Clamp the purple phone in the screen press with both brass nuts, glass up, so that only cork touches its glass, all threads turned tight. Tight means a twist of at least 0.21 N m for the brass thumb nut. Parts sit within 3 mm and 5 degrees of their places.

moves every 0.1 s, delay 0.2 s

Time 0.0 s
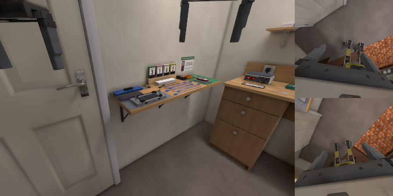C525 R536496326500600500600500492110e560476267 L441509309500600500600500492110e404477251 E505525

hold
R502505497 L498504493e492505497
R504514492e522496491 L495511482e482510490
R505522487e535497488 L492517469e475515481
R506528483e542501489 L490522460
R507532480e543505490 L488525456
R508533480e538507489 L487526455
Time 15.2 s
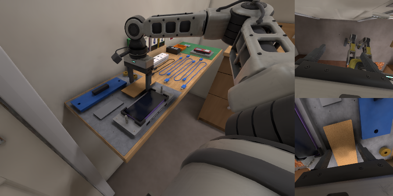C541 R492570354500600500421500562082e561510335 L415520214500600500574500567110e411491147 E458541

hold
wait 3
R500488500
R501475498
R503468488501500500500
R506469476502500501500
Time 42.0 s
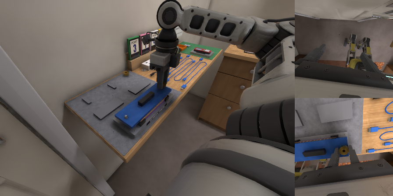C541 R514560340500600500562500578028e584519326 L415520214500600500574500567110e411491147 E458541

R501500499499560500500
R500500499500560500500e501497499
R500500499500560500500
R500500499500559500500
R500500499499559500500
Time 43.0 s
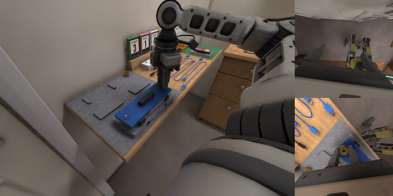C541 R514560340500600500526500403031e583519326 L415520214500600500574500567110e411491147 E458541

hold
hold
hold
R499500500500475499500
R500500500500451499500
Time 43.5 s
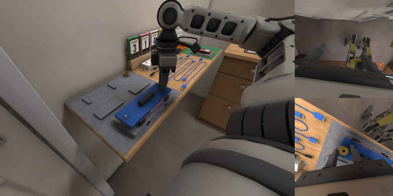C541 R514560340500600500505500400038e584518325 L415520214500600500574500567110e411491147 E458541

R500500500500441500500
R500500500500440501500
R500500500500440500500e499498500
R500500500500441500500
R500500500500441500500
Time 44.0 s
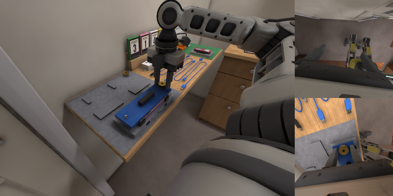C541 R514560340500600500582500442038e584519326 L415520214500600500574500567110e411491147 E458541

R500501500500440500500
R500500500500440500500
R500499500500440500500
R500500500500440500500e501497499
R500500501500441500500
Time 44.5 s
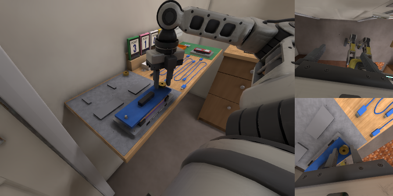C541 R514560340500600500588500547038e584519326 L415520214500600500574500567110e411491147 E458541

R500500500500441500500
R500500500500440500500
R500500500501440500500
R500500500501440500500
R500500500500440500500
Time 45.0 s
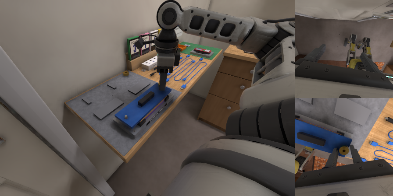C541 R514560340500600500497500600038e584519326 L415520214500600500574500567110e411491147 E458541

R501500500500441499500e499498500
R500500500500441500500
R500500500500440500500
R500500500500440500500
R500500500500440500500
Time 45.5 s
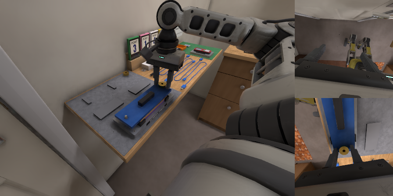C541 R514560340500600500409500542038e584519326 L415520214500600500574500567110e411491147 E458541

R500500500500441500500e501498499
R500500500500441500500
R500500500500440500500
R500500500500444500478
R500500500500465500500
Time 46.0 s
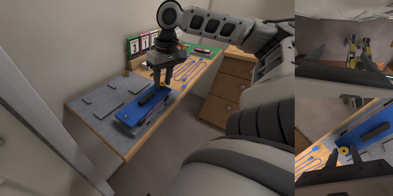C541 R514560340500600500422500438038e584519326 L415520214500600500574500567110e411491147 E458541

R500500500500487500500
hold
R500500500500504500500
R500500500500525500500
R500500500500547500500
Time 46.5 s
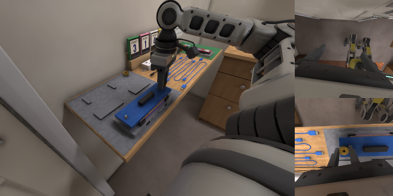C541 R514560340500600500454500411029e583520326 L415520214500600500574500567110e411491147 E458541

R500500500500558500500e501497499
R500500500500560500500
R500500500500560500500
R500500500500559500500
R500500500500559500500
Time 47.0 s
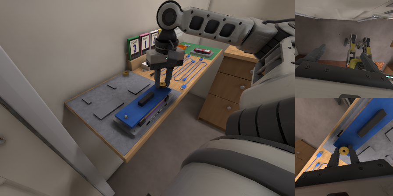C541 R514561340500600500402500481029e584520326 L415520214500600500574500567110e411491147 E458541

R500500500500560500500
R500500500500560500500e501498499
R500500500500560500500
R501500500500560500500
R501500500500560500500
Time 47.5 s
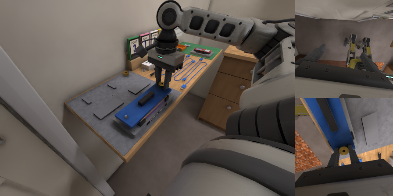C541 R514560340500600500439500579029e584520326 L415520214500600500574500567110e411491147 E458541

R501500500500560500500e500497499
R501500500500559500500
R501500500500559500500
R501500499500560500500
R501500499500560500500
